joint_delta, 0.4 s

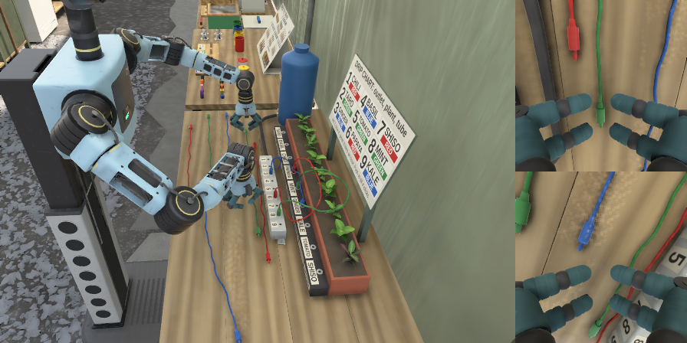R joints 48 24 -75 90 51 -81 36, 443 -43 31, 5 8 -100, 89 45 9, 17, tips 19 -17 109, 19 17 109, -19 17 109, -19 -17 109. L joints 47 61 -66 77 77 -69 12, 483 403 33, 2 -6 -100, -100 2 -2, 17, tips 19 16 109, 19 -17 109, -19 -17 109, -19 17 109. Torso joints 789. Base. Camera 376 -958 926, 9 77 -63, 100 -9 3

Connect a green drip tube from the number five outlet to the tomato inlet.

R518463491445522459478500t500500500i500500500m500500500r500500500 L510482489487473482512501t500500500i500500500m500500500r500500500 B500500500
